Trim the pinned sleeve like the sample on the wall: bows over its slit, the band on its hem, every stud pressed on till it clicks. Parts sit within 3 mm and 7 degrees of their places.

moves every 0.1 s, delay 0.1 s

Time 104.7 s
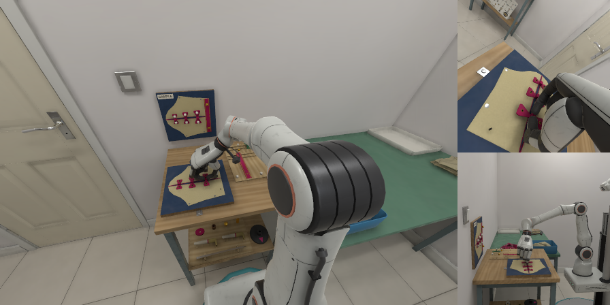C537 R472632374498599511401500484000t525552654i526579657m509564589r485561580l469560572e527537282 E486537

hold
hold
R501498499
hold
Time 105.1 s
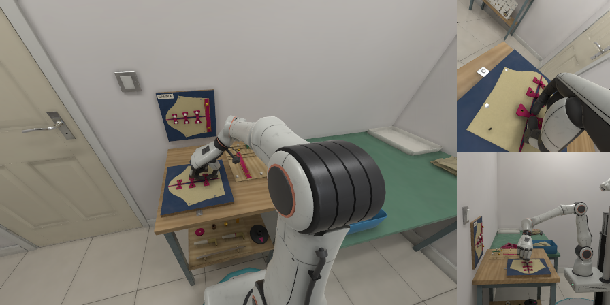C537 R472632374498599511401500483000t526552654i526579657m509564589r485561580l469560572e527537282 E486537

R500498499503502501500
R500498500507503502500
R500498500506502501500
hold
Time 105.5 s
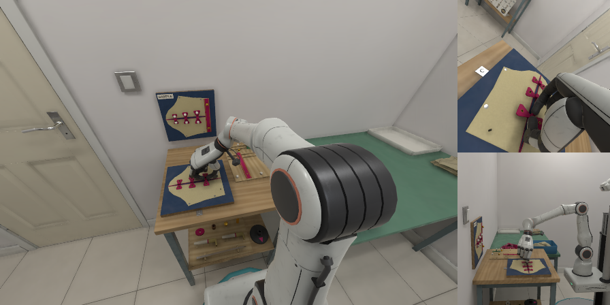C537 R472632375497599516401499486000t526552654i526579657m509564589r485561580l469560572e528536279 E486537

R500500500
R500502500
R500504499
R501505499
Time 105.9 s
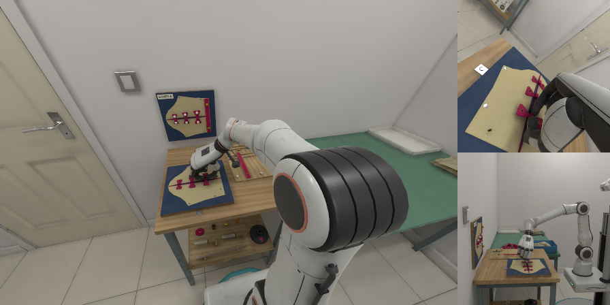C537 R472632375497598518401500486000t526552654i526579657m509564589r485561580l469560572e528536278 E486537

R501504499
R500504500
R500504499
R501499499
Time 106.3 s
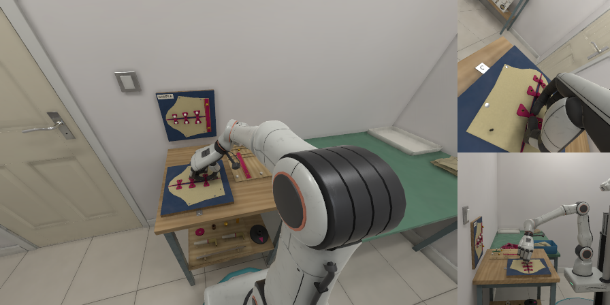C537 R472634375497598518401499486000t525552654i526579656m509564589r485561580l469560572e528536278 E486537

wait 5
Rt501504498i501496498
Rt500501500i500499500
Rt500499500i500501500
Rt500498500i500502500
Ri500502500
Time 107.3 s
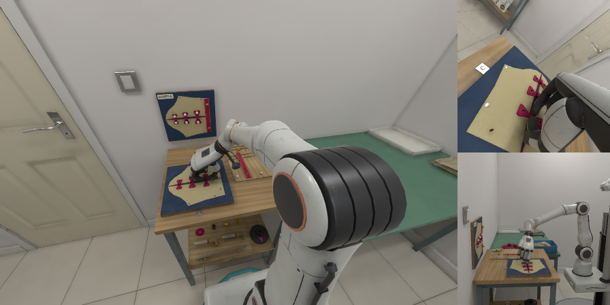C537 R472634375497598518401499486000t525551654i526580657m509564589r485561580l469560572e528536278 E486537

Rt501498500i500502500
Rt500494500i499507500m500499505r500499502l500499502
Rt500494500i499508500m500499508r500500505l501497507
Rt499497500i498508500m499499508r500498505l501498504
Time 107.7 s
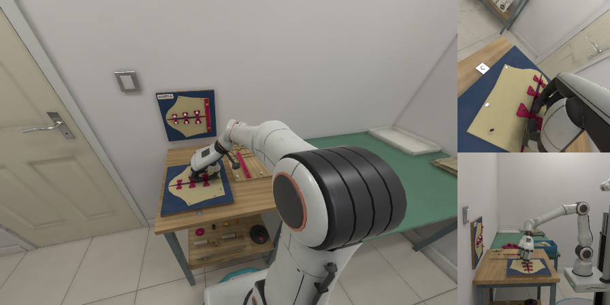C537 R472634375497598518401499486007t525546654i525585656m509563592r485560581l468559574e528536278 E486537

R500499500t499501500m499500508r500497509l501498507
R501495501t500497500i499507500m500500503l501499506
R503487502t499493500i499507500m500500503r500501505l501499506
R509479506i499504500m500500503r500500503l501500502
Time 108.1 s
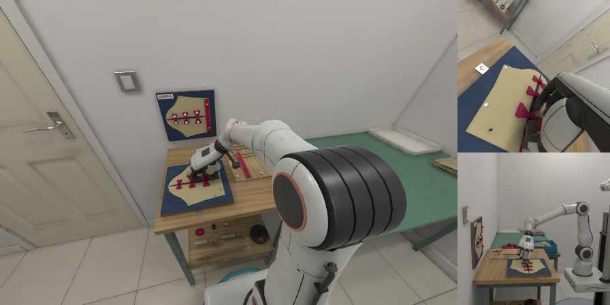C537 R472632375497598518401500486014t525543654i524594656m509563601r486558591l469556583e528536278 E486537

R520475514499499500500m500499505l501500501
R531476524497499500500i500499500
R540482531496498499500r500499501
R545490535495497499500
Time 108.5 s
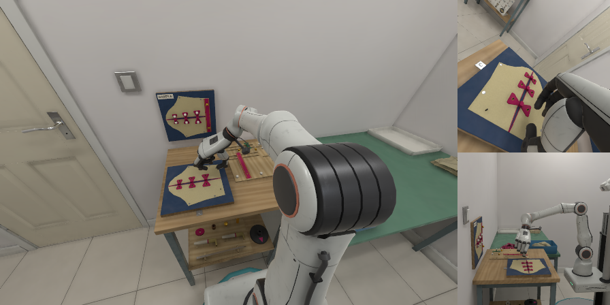C537 R482622383496599516401499485021t524537654i524597656m509562605r486557593l470556584e528537281 E486537

R548495537495497499500
R547501537495498498500
R547505537496498497500
R545510535496497498500
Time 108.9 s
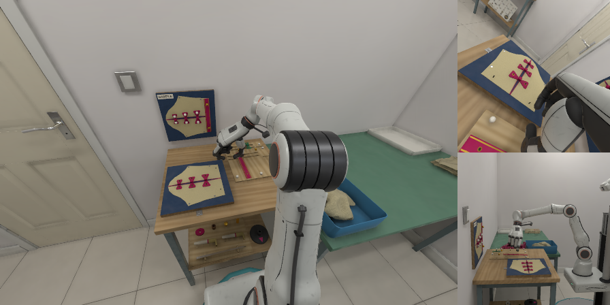C537 R502620398497600509402499481020t524537654i524596656m509562605r486557594l470556584e531542299 E486537

R539513530497498498500
R529513522498499498500
R519511514
R511508508
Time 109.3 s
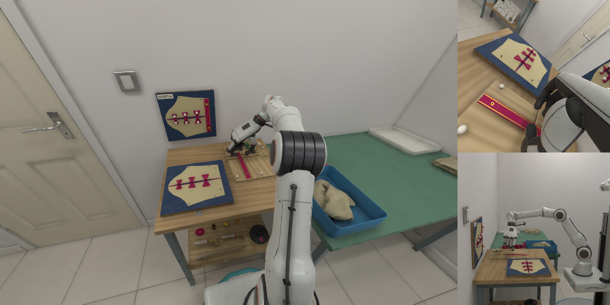C537 R517625410498600504402499478020t524537654i524596656m509562605r486557594l470556584e537552316 E486537

hold
R501500500
hold
hold
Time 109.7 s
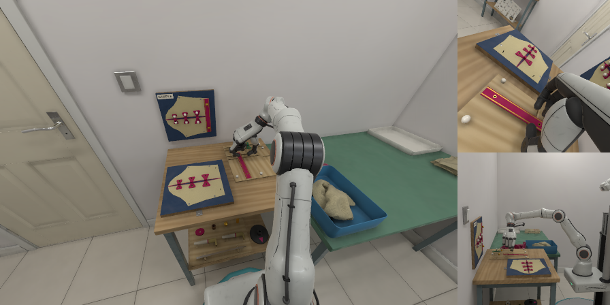C537 R519627412499600505402500478020t524537654i524596656m509562605r486557594l470556584e538554319 E486537

hold
hold
R499499499
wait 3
R497505498
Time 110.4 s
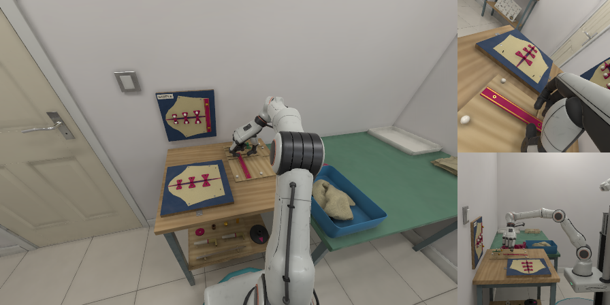C537 R518627411499600505402500478020t524537654i524596656m509562605r486557594l470556584e538553319 E486537

R494510497501500501500
R494511497502500501500
R497508498
R498508498
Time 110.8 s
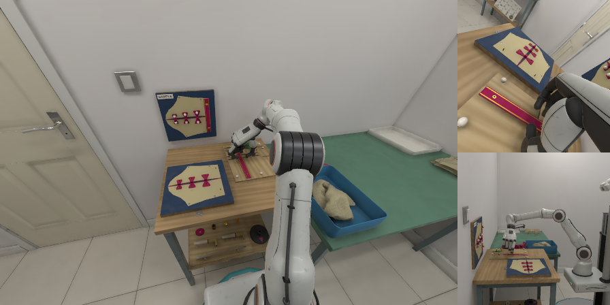C537 R517631411498600506402500478020t524537654i524596656m509562605r486557594l470556584e537553318 E486537

R499509499
R500508499
R500506499
hold
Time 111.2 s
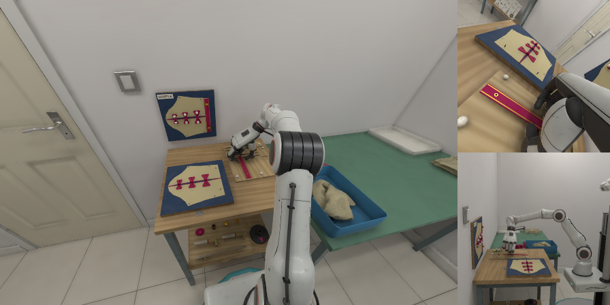C537 R516635411498600506402499478020t524537654i524596656m509562605r486557594l470556584e537553318 E486537

R500500499
Rt500502500i500497500
Rt501505500i501495500
hold
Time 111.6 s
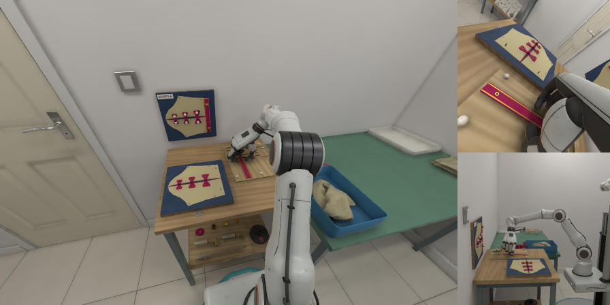C537 R516636411498600506402499478020t524538654i524596656m509562605r486557594l470556584e537553318 E486537

Ri500495500
Ri500495500
Rt500501500i501495500
Rt500502500i501495500
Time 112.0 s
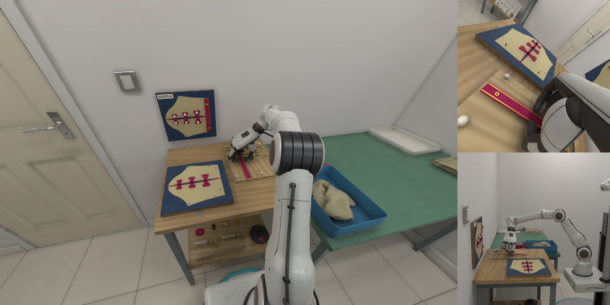C537 R516636411498600506402499478012t525542654i525590657m509562605r486557594l470556584e537553318 E486537

Rt500503500i501495500
Rt500499500i500499500
Rt500502499i500498498m500500498r500500499l500500499
Rt500505498i500495497m500499495r500500496l500500496
